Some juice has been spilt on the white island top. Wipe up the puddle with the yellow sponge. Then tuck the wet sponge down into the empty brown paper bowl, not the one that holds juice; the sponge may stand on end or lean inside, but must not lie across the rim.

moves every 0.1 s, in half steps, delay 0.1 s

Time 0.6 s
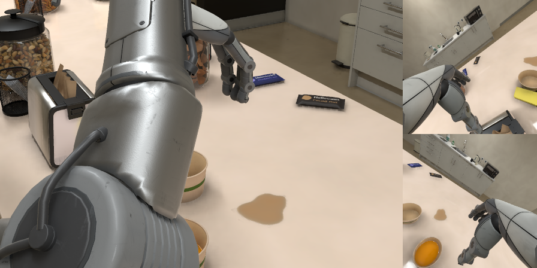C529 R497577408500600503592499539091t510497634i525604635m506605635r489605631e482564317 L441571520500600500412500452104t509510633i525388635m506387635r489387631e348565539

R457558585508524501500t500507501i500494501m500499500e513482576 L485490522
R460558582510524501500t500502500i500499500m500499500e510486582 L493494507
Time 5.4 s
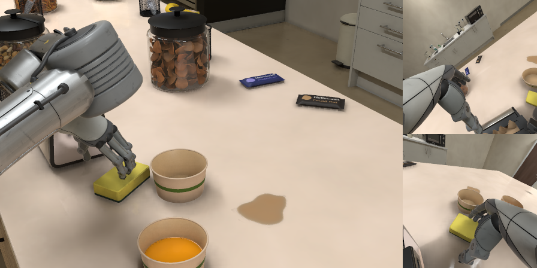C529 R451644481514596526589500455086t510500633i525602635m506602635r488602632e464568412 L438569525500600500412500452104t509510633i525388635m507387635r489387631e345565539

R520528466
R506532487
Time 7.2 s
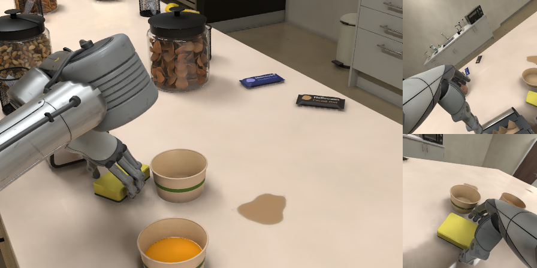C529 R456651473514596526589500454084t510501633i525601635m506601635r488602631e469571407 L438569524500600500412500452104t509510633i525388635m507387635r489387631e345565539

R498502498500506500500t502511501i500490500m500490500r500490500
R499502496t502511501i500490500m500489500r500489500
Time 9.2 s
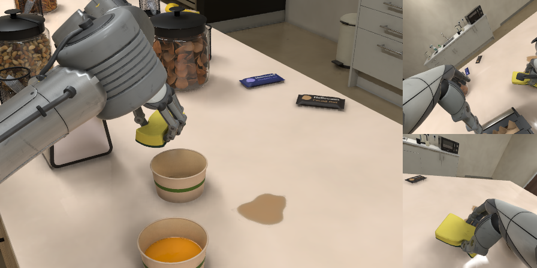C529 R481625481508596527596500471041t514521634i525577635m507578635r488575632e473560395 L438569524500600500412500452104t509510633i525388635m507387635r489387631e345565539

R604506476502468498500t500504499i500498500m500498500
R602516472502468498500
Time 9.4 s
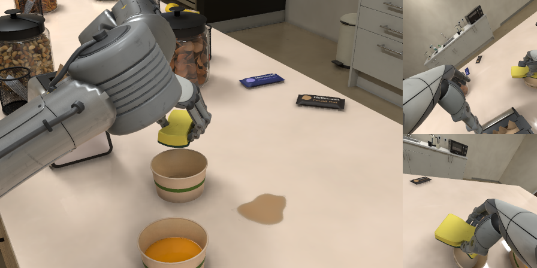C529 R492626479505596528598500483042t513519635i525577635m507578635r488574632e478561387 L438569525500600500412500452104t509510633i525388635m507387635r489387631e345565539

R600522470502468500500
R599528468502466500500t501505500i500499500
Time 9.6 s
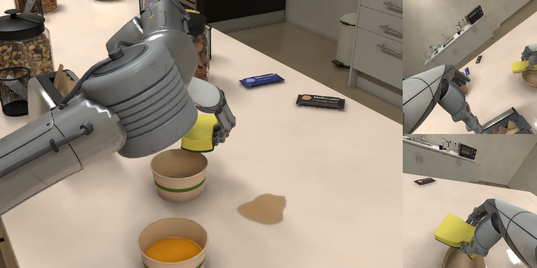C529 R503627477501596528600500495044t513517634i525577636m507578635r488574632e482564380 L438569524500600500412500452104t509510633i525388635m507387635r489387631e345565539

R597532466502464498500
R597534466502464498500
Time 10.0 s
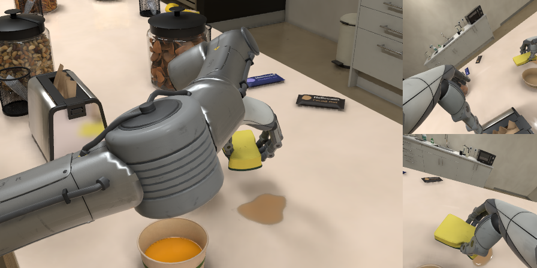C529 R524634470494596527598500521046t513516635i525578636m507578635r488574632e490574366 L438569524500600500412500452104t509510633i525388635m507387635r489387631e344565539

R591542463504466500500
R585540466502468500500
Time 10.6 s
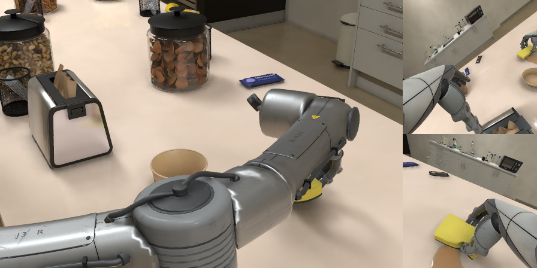C529 R548645461485596524587500550046t513516635i525578636m507578635r488574632e494593358 L439569524500600500412500452104t509510633i525388635m507387635r489387631e344565539

hold
hold
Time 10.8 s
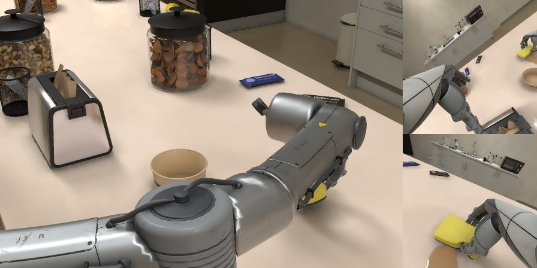C529 R549645461485596525586500551046t513516635i525578636m507578635r488574632e495595358 L438569524500600500412500452104t509510633i525388635m507387635r489387631e344565539

hold
hold
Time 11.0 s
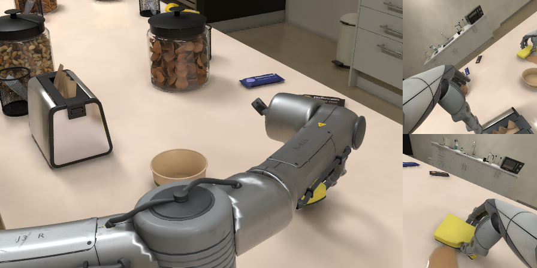C529 R549645461485596525586500551046t513516635i525578636m507578635r488574632e494595358 L438569524500600500412500452104t509510633i525388635m507387635r489387631e344565539

hold
R495508495
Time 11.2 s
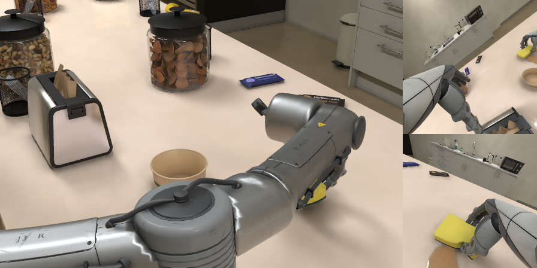C529 R549646461485596525586500551046t513516635i525578636m507578635r488574632e495595358 L438569524500600500412500452104t509510633i525388635m507387635r489387631e344565539

R489520491
R481528488
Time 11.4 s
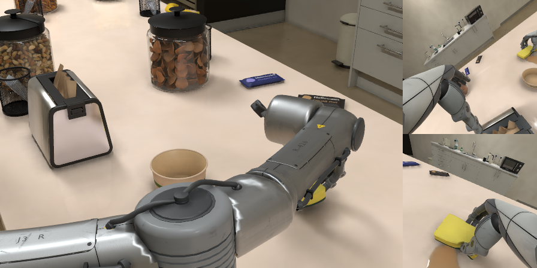C529 R548647461486596525586500551046t513516635i525578636m507578635r488574632e495595357 L438569524500600500412500452104t509510633i525388635m507387635r489387631e344565539

R476532485
R470524480
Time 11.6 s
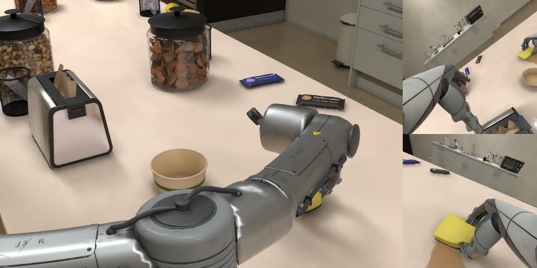C529 R546650460486596525586500551046t513516635i525578636m507578635r488574632e495596355 L438569524500600500412500452104t509510633i525388635m507387635r489387631e344565539

R463512475
R457506473
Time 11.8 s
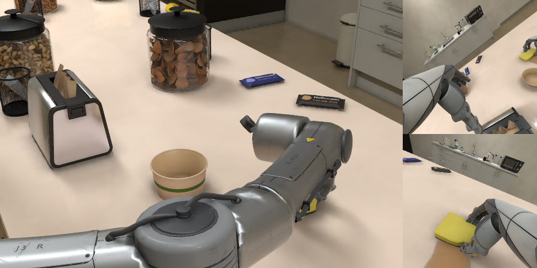C529 R543652458486596525586499551045t513517635i525579636m507578635r488574632e495596352 L438569524500600500412500452104t509510633i525388635m507387635r489387631e344565539

R457504473
R457502473
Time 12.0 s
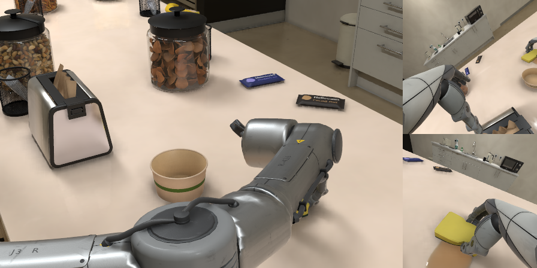C529 R540652456486596525586499551045t513517635i525579636m507578635r488574632e495595348 L438569524500600500412500452104t509510633i525388635m507387635r489387631e344565539

R457502473
R457502475
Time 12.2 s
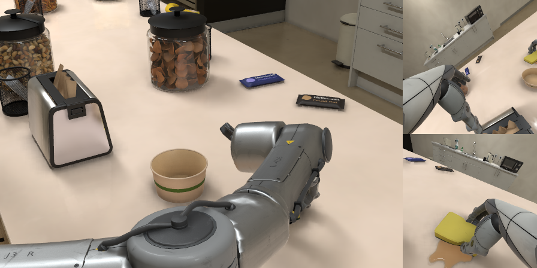C529 R536653453486596525586499551045t513517635i525579636m507578635r488574632e495593344 L438569524500600500412500452104t509510633i525388635m507387635r489387631e344565539

R457502475
R455500472
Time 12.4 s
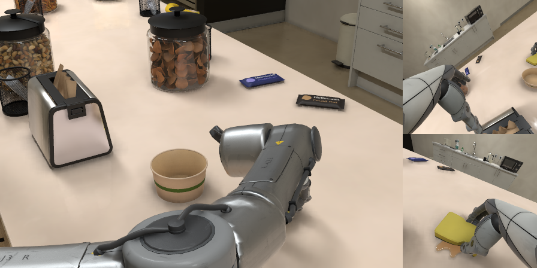C529 R530653450486596525586499551045t513517635i525579636m507578635r488574632e494592341 L438569524500600500412500452104t509510633i525388635m507387635r489387631e344565539

R453496472
R451482472
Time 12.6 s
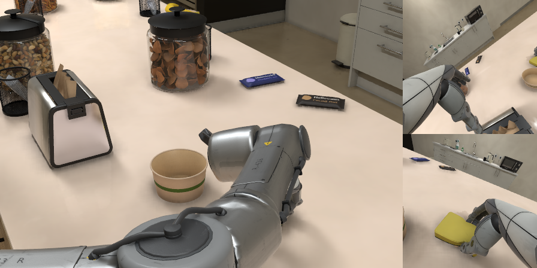C529 R526652447486596525586499551045t513517635i525579636m507578635r488574632e494590337 L438569524500600500412500452104t509510633i525388635m507387635r489387631e344565539

R453466470
R462462477
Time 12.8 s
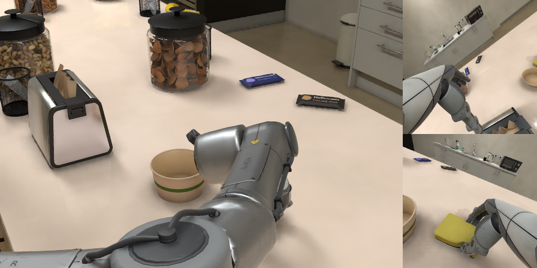C529 R521650444486596525586499551046t513516635i525579636m507578636r488574632e493588334 L438569524500600500412500452104t509510633i525388635m507387635r489387631e344565539

R476472485
R489486493
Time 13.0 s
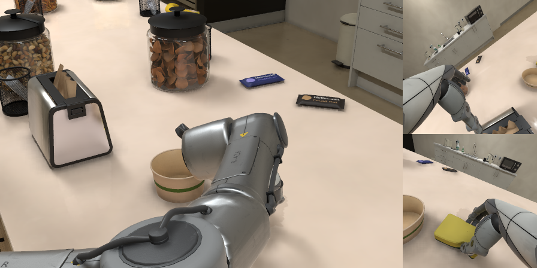C529 R517647442486596525586499551046t513516635i525578636m507578636r488574632e492586331 L438569524500600500412500452104t509510633i525388635m507387635r489387631e344565539

R496492498
R498496500
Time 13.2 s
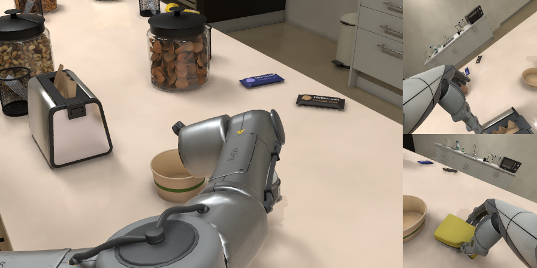C529 R516646442486596525586500551046t513516635i525578636m507578636r488574632e492585330 L438569524500600500412500452104t509510633i525388635m507387635r489387631e344565539

hold
hold
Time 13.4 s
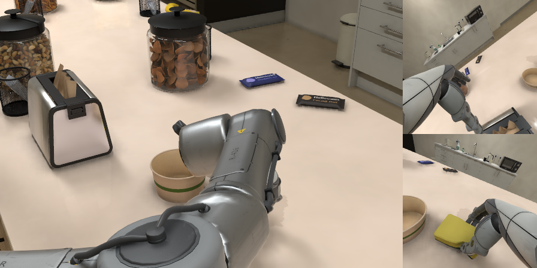C529 R517646442486596525586500551046t513516635i525578636m507578636r488574632e492585330 L438569524500600500412500452104t509510633i525388635m507387635r489387631e345565539

hold
R496488500498498498500
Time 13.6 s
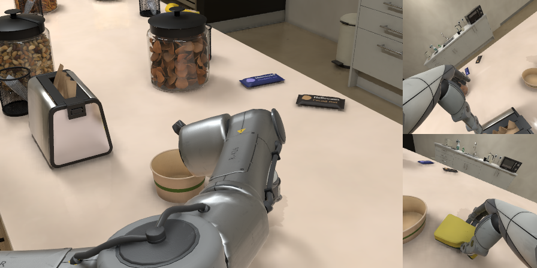C529 R516646442485596525586500551045t513516635i525578636m507578636r488574632e492585330 L438569524500600500412500452104t509510633i525388635m507387635r489387631e344565539

R492476503493498495500e500478520
R485458510485498490500
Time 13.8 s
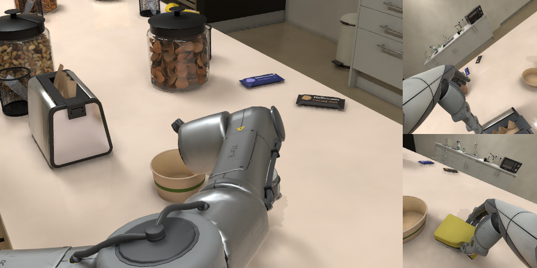C529 R516645442486596524586500551045t513516635i525578636m507578636r488574632e492584330 L438569524500600500412500452104t509510633i525388635m507387635r489387631e344565539

R478442517478496483500
R469434522474494481500
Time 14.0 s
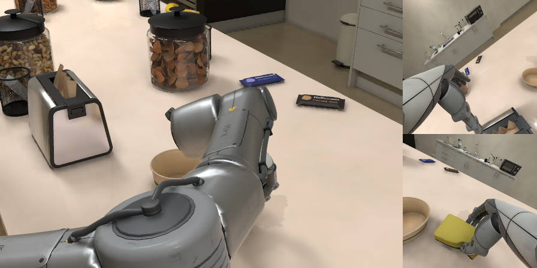C529 R515639443490598517585499552045t513516635i525578636m507578636r488574632e492580333 L438569524500600500412500452104t509510633i525388635m507387635r489387631e344565539

R462432532472494478500
R459440537470494478500
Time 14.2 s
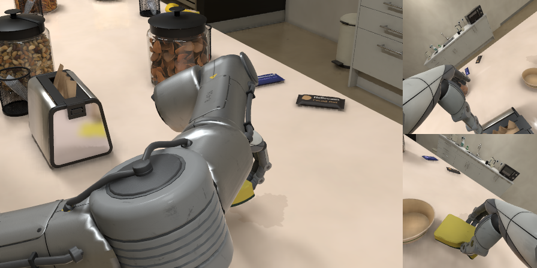C529 R512632445497600508584498554045t513516635i525578636m507578636r488574632e491574338 L438569524500600500412500452104t509510633i525388635m507387635r489387631e344565539

R456450543470494478500
R454462545470494478500
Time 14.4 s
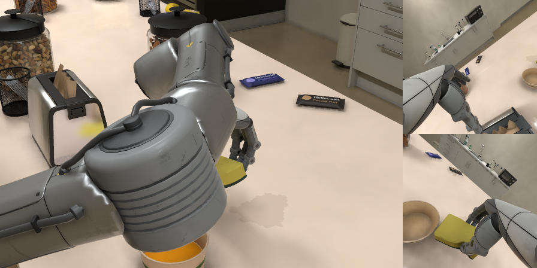C529 R508627449505600497583498556045t513516635i525578636m507578636r488574632e489568347 L438569524500600500412500452104t509510633i525388635m507387635r489387631e344565539

R454470547470494478500
R456478545470494478500
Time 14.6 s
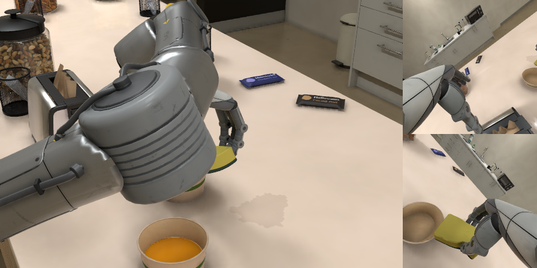C529 R503623454513598486581497558045t513516635i525578636m507578636r488574632e487563357 L438569524500600500412500452104t509510633i525388635m507387635r489387631e344565539

R458486543470494478500
R463490542470494478500
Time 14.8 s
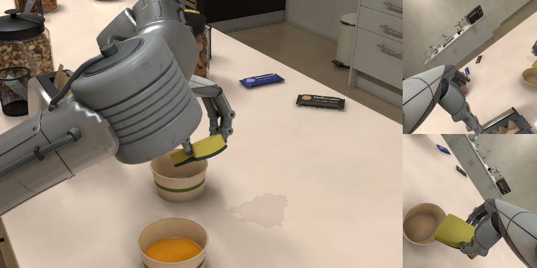C529 R499621459521595476580498560045t513516635i525578636m507578636r488574632e483559367 L438569525500600500412500452104t509510633i525388635m507387635r489387631e344565539

R465492540470494478500
R469494537472494478500
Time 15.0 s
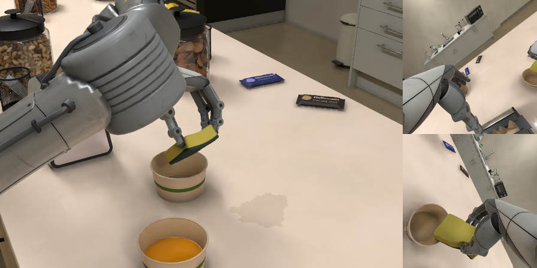C529 R496620463529589466578498562045t513516635i525578636m507578636r488574632e479556378 L438569525500600500412500452104t509510633i525388635m507387635r489387631e344565539

R472496535472494478500
R474498529474496479500
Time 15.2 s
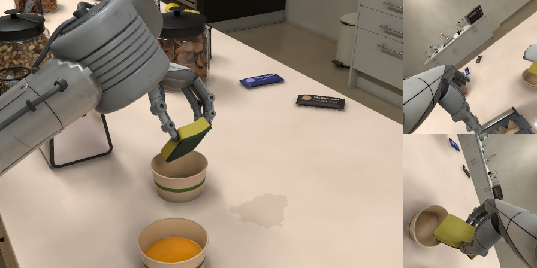C529 R493619467536583458577499564045t513516635i525578636m507578636r488574632e474554387 L438569525500600500412500452104t509510633i525388635m507387635r489387631e345565539

R477496525478496481500
R484496518484496486500
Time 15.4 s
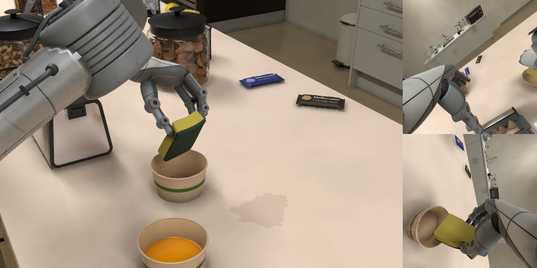C529 R491619469541577452576500565045t513516635i525578636m507578636r488574632e469554395 L438569525500600500412500452104t509510633i525388635m507387635r489387631e345565539

R489498509489496493500
R496500501495498495500
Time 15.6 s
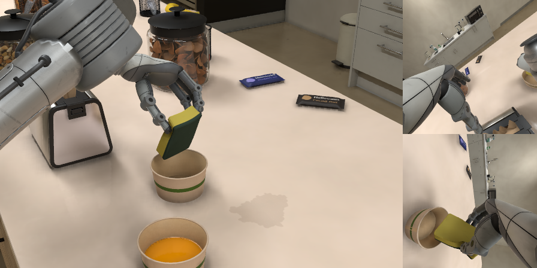C529 R489618472546571447575500566045t513516635i525578636m507578636r488574632e465554400 L438569525500600500412500452104t509510633i525388635m507387635r489387631e345565539

hold
hold
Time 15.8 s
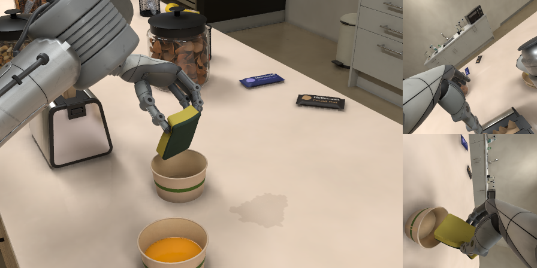C529 R489619472548569446575500566045t513516635i525578636m507578636r488574632e464554402 L438569524500600500412500452104t509510633i525388635m507387635r489387631e345565539

hold
R498510498
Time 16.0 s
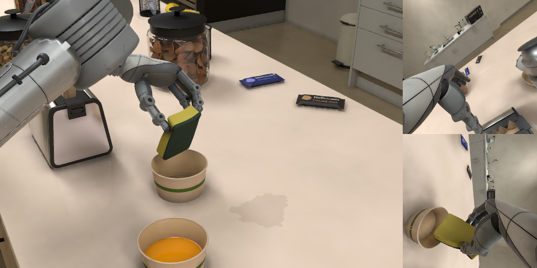C529 R489619472548569446575500567045t513516635i525578636m507578636r488574632e464554402 L438569524500600500412500452104t509510633i525388635m507387635r489387631e345565539

R499526496
R499550496
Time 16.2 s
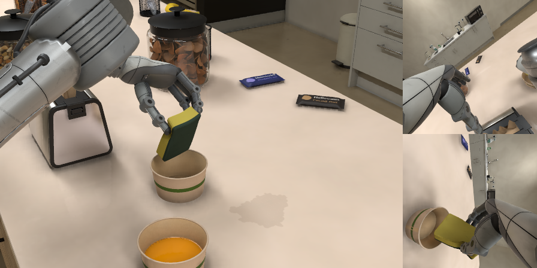C529 R489619472548569446575500567045t513516635i525578636m507578636r488574632e464554402 L438569524500600500412500452104t509510633i525388635m507387635r489387631e345565539

R499564496
R498562498
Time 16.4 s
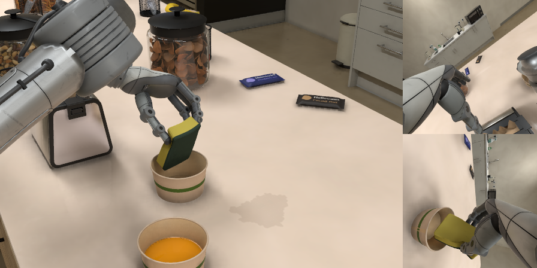C529 R489626472548569446575500567045t513516635i525578636m507578636r488574632e465557403 L438569524500600500412500452104t509510633i525388635m507387635r489387631e345565539

R498550498
R499534496
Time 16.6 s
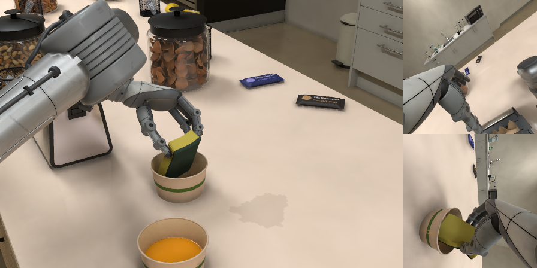C529 R489633472548569446575500567045t513516635i525578636m507578636r488574632e466560405 L438569525500600500412500452104t509510633i525388635m507387635r489387631e345565539

R499524496
R499512496
